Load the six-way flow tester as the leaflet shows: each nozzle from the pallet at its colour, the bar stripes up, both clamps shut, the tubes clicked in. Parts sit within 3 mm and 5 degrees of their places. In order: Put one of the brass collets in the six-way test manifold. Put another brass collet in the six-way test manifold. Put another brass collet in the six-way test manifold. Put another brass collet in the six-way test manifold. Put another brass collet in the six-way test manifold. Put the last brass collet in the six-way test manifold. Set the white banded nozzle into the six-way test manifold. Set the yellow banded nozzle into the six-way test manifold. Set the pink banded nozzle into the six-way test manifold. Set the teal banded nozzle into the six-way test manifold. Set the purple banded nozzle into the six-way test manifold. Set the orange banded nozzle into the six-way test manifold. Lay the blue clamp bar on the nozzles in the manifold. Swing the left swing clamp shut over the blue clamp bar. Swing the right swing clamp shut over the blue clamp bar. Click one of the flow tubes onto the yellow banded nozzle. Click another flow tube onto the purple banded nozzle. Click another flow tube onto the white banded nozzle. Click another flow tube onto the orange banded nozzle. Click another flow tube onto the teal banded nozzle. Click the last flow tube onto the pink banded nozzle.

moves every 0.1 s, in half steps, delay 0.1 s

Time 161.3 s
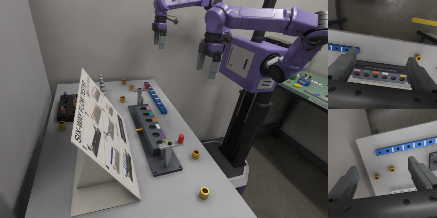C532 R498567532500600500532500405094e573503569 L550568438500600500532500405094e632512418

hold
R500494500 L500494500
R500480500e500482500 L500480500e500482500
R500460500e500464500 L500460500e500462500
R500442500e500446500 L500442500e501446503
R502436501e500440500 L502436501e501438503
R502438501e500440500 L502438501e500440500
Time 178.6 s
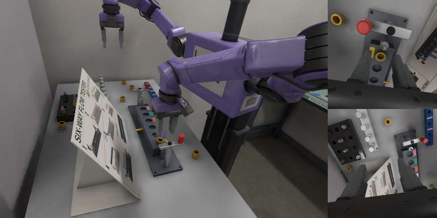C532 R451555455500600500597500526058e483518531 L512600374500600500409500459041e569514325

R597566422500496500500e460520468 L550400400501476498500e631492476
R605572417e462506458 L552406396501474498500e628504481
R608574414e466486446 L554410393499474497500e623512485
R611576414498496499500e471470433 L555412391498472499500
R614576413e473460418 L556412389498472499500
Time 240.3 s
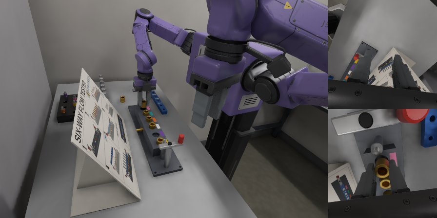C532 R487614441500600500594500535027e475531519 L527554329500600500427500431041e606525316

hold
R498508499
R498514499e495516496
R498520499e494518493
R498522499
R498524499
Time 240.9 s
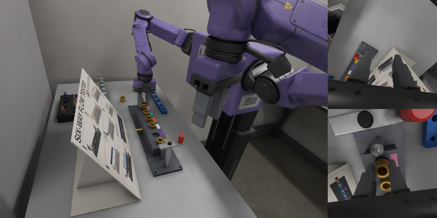C532 R487616441500600500594500535027e475533519 L527554329500600500427500431041e606525316

R500526500
hold
R500512500
hold
hold
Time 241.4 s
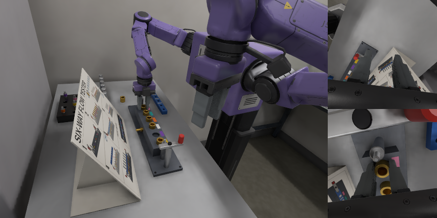C532 R486620440500600500594500535027e474535518 L528554329500600500427500431041e606525316

hold
hold
R500502500500500500513
hold
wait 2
R502490501
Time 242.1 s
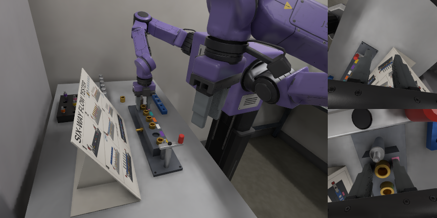C532 R486620440500600500594500535040e474535518 L527554329500600500427500431041e606525316

R502470501
R496442505
R486412514
R471396529500500500518e535470559
R454394551e544484580
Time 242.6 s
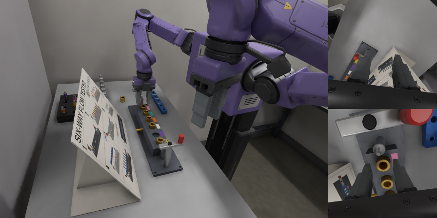C532 R485611441500600500594500535043e475532520 L527554329500600500427500431041e606525316

R437412572e549506593
R420440589e552526598
R412476598e551542593
R408512601e547558583
R412546597
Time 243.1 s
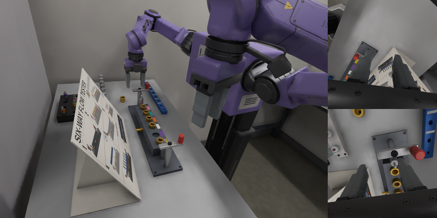C532 R471598457500600499594501535058e486535540 L528554329499600500427500431041e606525316

R422578588
R430600580
R437610572
R448606561
R463592544
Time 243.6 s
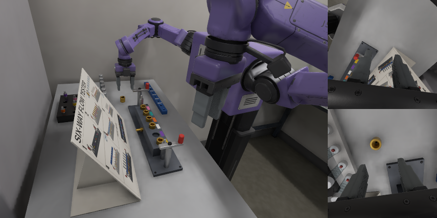C532 R458615472501600499594500535058e491544547 L527554329500600500427500431041e606525316

R478568528
hold
R495520507
hold
hold
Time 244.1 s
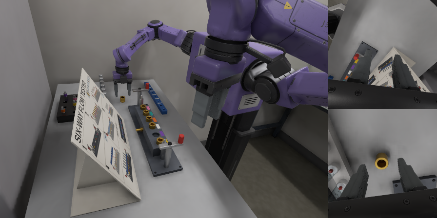C532 R455623475500600500594500535058e491546548 L527554329500600500427500431041e606525316

hold
R500500500
R500508500
R500522500
R500534500501502498500
R500536500
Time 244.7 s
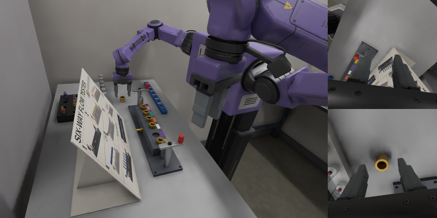C532 R455625475500600500594500535058e491546547 L528554329500600500427500431041e606525316

R500528500
R500516500500500500500
R500508500
hold
R500502500500500500460
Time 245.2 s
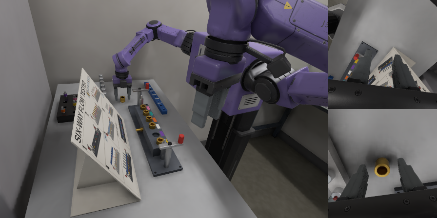C532 R455629475501600500594499534058e490547546 L527554329500600500427500431041e606525316

R500500500500500500460
R500500500500500500460
R500500500500500500473
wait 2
R500488500
R500466500
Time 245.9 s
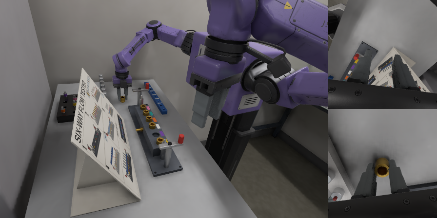C532 R455629475501600500594499535027e490547546 L527554329500600500427500431041e606525316

R506434490
R519404469
R533384449
R542374431e481458473
R549374420
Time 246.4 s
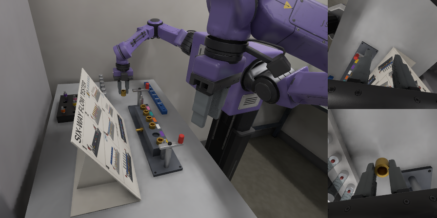C532 R457616471500600500594500534027e490544546 L527554329500600500427500431041e606525316

R554380412
R561404399
R571438386
R578474374e449436390
R583502367e449448374
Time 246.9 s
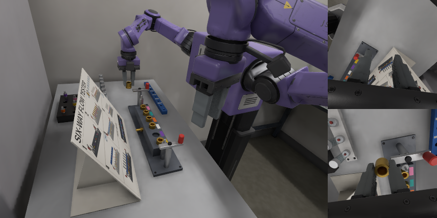C532 R468597453500600501594500534027e484532536 L527554329500600500427500431041e606525316

R584520363e451460362
R584530363e458470355
R584534363e466478347
R586536364e476486342
R586536364e488494340
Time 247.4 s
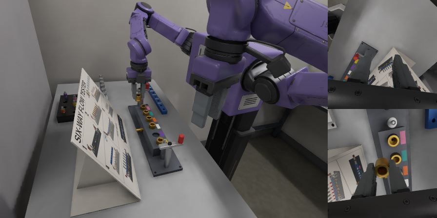C532 R483601428500600501594499534027e475524511 L527554329500600500427500431041e606525316

R586536364e498504340
R584536363e510510343
R583538365e520518345
R574542383e525522366
R556548412e521528397
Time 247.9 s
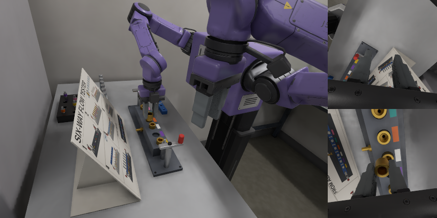C532 R498608403500600501594499534027e475524481 L527554329500600500427500431041e606525316

R537544446e512528436
R518532471
R507516488
hold
hold
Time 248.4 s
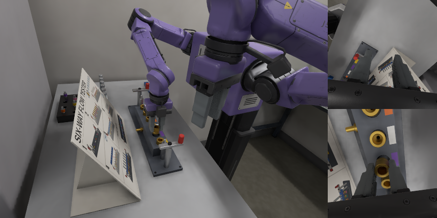C532 R503614394501600500594499534027e477528467 L527554329500600500427500431041e606525316

hold
R504506500
R504514501
R504520501
R502522501
R502524501
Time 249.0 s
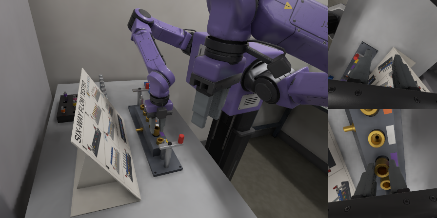C532 R504616393501600500594499534027e477529466 L527554329500600500427500431041e606525316

R502524501
R502518501
hold
R500504500
hold
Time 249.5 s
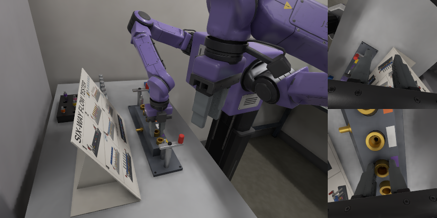C532 R504620394500600500594499534027e477530465 L527554329500600500427500431041e606525316

hold
R500502500500500500513
hold
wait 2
R500488500
R500468500
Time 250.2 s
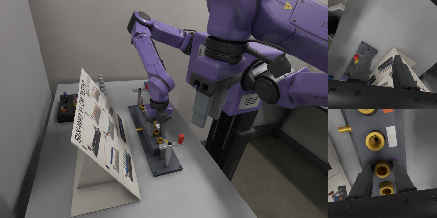C532 R504620393500600500594500535040e477531465 L527554329500600500427500431041e606525316

R490450513498500499500e497474529
R471440536496500499500e486472563
R447444563494500498496e474478599
R425456587491500496500e468490629
R412470603491500496500e469502649
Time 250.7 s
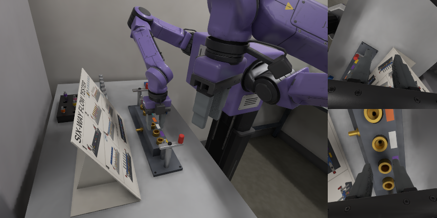C532 R501612397501600499594500534035e476527472 L528554328499600500427500431041e606525316

R405478611491500496500e478512659
R403482614491500496500e489520663
R403484614491500496500e502526664
R403486616489500496500
R403486616489500496500
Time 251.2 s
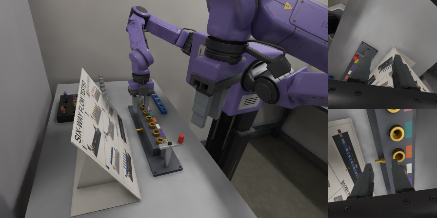C532 R482607419504600491594500534036e472530508 L527554329499600500427500431041e606525316

R403486616489500496500
R403484616491500496500e543540631
R399484602491500496500
R389484579491500496500
R378488542489500496500
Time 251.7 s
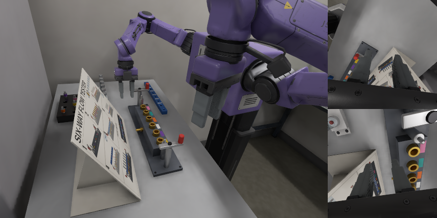C532 R466604438506598484594500535036e478535528 L527554329499600500427500431041e606525316

R368490502489500496500
R362496469488500497500e467508442
R361504449490500498500e457514418
R364518442490500498500
R370536442490500498500
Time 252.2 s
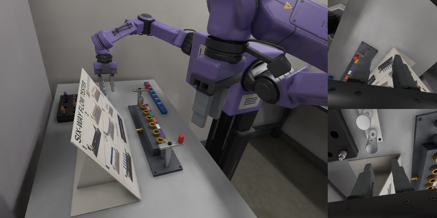C532 R442602440509597477594499535036e476538526 L527554329499600500427500431041e606525316

R390550452490500498500
R420558464
R451550478
R475534488
hold
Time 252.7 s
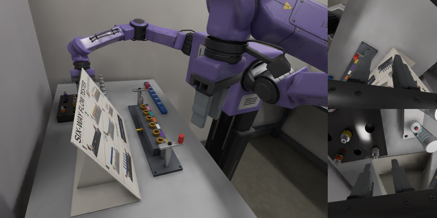C532 R422610432511595472594499535036e470543510 L527554329500600500427500431041e606525316

hold
hold
hold
R501502498498500499500
R502500501
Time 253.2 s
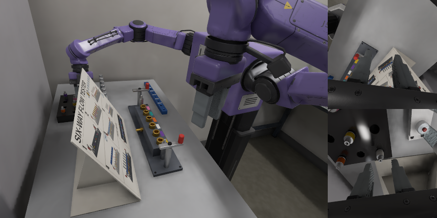C532 R421612431510595472594500535036e470544509 L527554329500600500427500431041e606525316

R502500501
hold
R500508500
R498522499
R496536500
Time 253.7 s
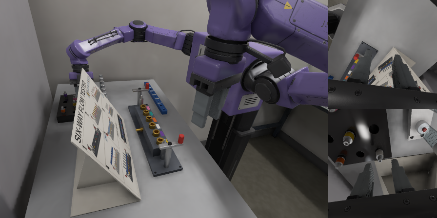C532 R421613431511595471594500535036e470545509 L527554329500600500427500431041e606525316

R496546500
R496546500
R497540501
R498528499
hold
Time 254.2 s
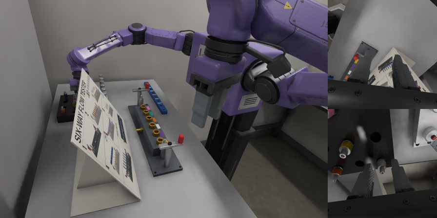C532 R420620431511595471594500535036e469548507 L527554329500600500427500431041e606525316

hold
hold
R502500501500502500464
hold
hold
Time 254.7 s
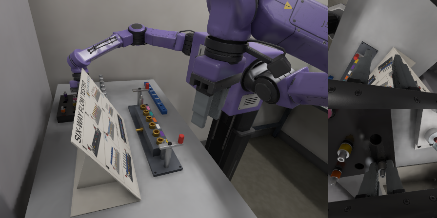C532 R420622431511595471594500535015e469548507 L527554329500600500427500431041e606525316

hold
R499490502
R499470502e502494507
R504444501e505482515
R514418503e506468522
R536402508e512458539
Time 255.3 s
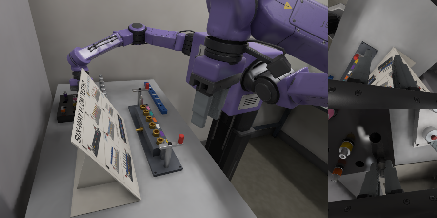C532 R420619431511595471594500534015e469547508 L527554329500600500427500431041e606525316

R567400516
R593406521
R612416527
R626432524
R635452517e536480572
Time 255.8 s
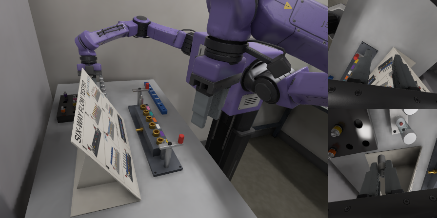C532 R432601434510595471594501534015e473539519 L527554329500600500427500431041e606525316

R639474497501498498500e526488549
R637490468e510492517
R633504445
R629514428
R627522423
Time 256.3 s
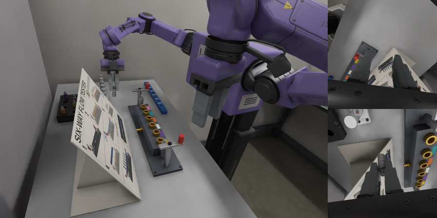C532 R457595432510595471594501534008e478536527 L528554329500600500427500431041e606525316

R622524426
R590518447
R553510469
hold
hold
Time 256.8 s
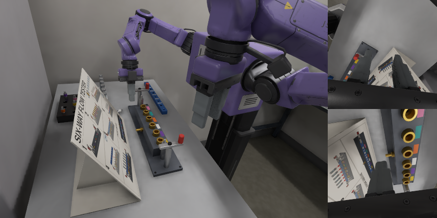C532 R477599420510595471594500535000e475532518 L528554329500600500427500431041e606525316

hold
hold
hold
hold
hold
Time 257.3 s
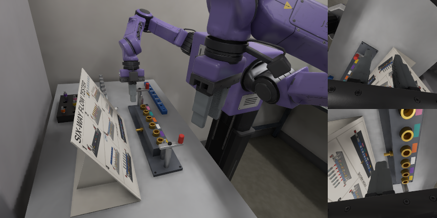C532 R477599419511595471594500535000e475532518 L527554329500600500427500431041e606525316

hold
hold
R494500509496506500526
R489498517489512500500
R480498533481520499500
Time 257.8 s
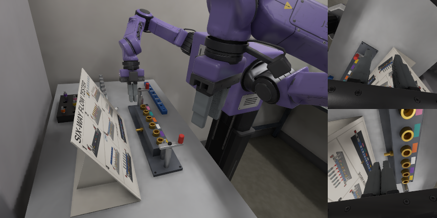C532 R477599420510595470594501534021e475532518 L527554329500600500427500431041e606525316

R473498547473528498500
R469496557467534498500
R468496560465536497500
R465494561464536499500
R465494561464536499500
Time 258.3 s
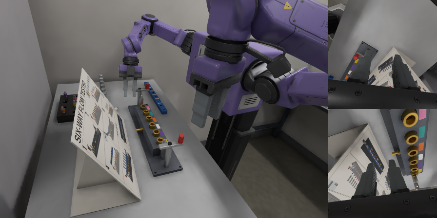C532 R472599429504587452599504515026e482538535 L527554329500600500427500431041e606525316

R463494561464538499500
R462494563463538496500
R462498563463538496500
R462500564465536497500
R457512571470532499500
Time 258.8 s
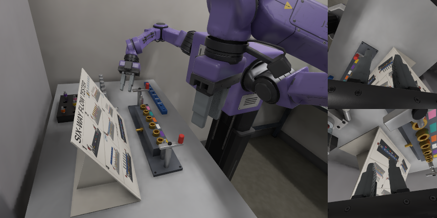C532 R465598440491573433599503490026e499549554 L527554329500600500427500431041e606525316

R453526580477526499500
R450546583
R451564580
R460576557
R470582531
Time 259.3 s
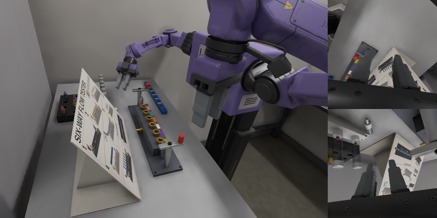C532 R456604455482565426597500476026e515558562 L528554329499600500427500431041e606525316

R480580507
R488578493
R493572486
R497564486
R497544490
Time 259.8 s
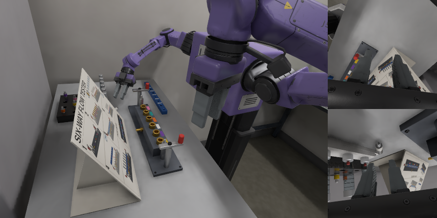C532 R453619456482565426597500476026e511557561 L527554329499600500427500431041e606525316

hold
hold
hold
hold
R497510490498500499500
R493520480
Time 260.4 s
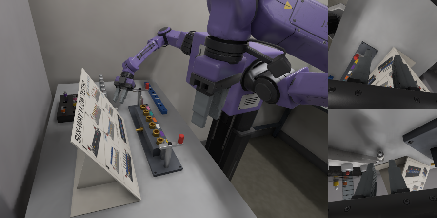C532 R453623455481565426597500476026e508556559 L528554329500600500427500431041e606525316

R491530473
R490534470
R491530473500502500500
R494524478
R496516488
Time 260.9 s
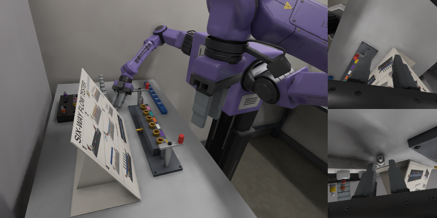C532 R451628450482564425597500476026e500554555 L527554329500600500427500431041e606525316

R498510493
R499504497
R498502499500500500474
R500500500
hold
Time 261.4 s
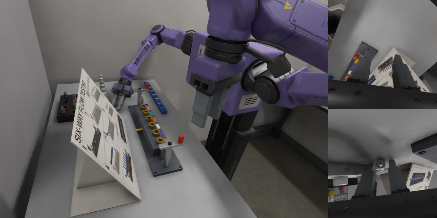C532 R451630449481564426597500475015e497553553 L527554329500600500427500431041e606525316

hold
R501498503
R502486512
R506470524
R509452532503500499500
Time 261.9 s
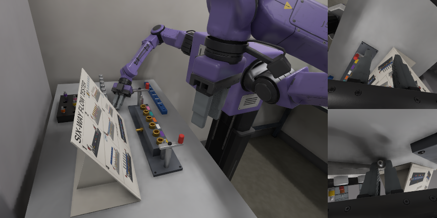C532 R451630450481564426597500475015e498553553 L527554329500600500427500431041e606525316

R511438537505500498500
R514416536517500494500
R515398534532500491500
R518392520544502487500
R521400506551502486500
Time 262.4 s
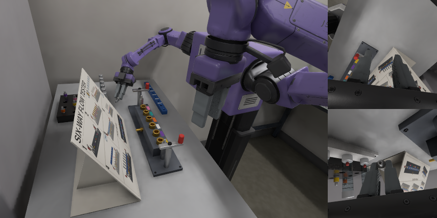C532 R453616456484571432597499476015e509556560 L527554329500600500427500431041e606525316

R525418486553504485500
R528436468553504485500
R531450454553504485500
R533458444553502485500e389416400
R536462441553502486500e395412384
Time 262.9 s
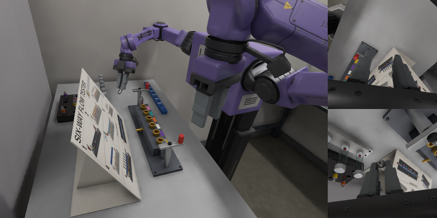C532 R458602452491591459596497473015e498548553 L527554329500600500427500431041e606525316

R539464440553502486500e407410371
R543470440553502486500e419412361
R546476438553502485500
R556484430553502485500
R566494419552502484500
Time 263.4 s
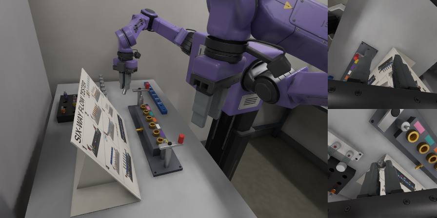C532 R465596441500600493596498471015e480532530 L527554329500600500427500431041e606525316

R578506412551502486500
R586516407551502486500e492456297
R591522407551502486500e506476294
R592524407551502486500e521496293
R592526407552502484500e539512298
